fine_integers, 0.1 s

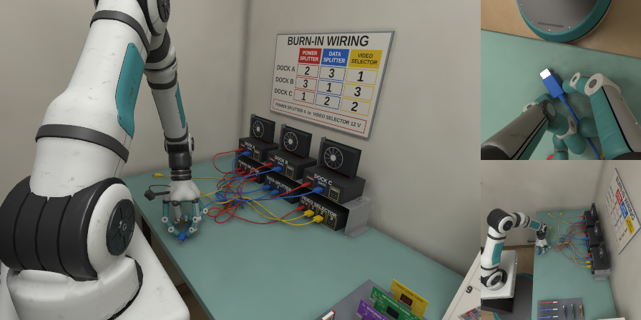R 327 279 816, -13 -34 -93, 71 63 -33, 39, tips 0 28 100, 17 -6 146, 16 22 108, -16 22 108, -18 -6 147. Base. Camera 51 -343 1305, 56 75 -36, 81 -58 6
32722,27930,81573,12140,28188,-5772,3875,0,2822,9965,1692,-595,14625,1567,2211,10815,-1564,2177,10802,-1811,-560,14681,0,0,0

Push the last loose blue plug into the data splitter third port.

32883,27711,81243,12111,29418,-6240,3839,0,2782,9976,1830,-498,14689,1571,2209,10821,-1597,2156,10817,-1846,-521,14704,1,-3,0
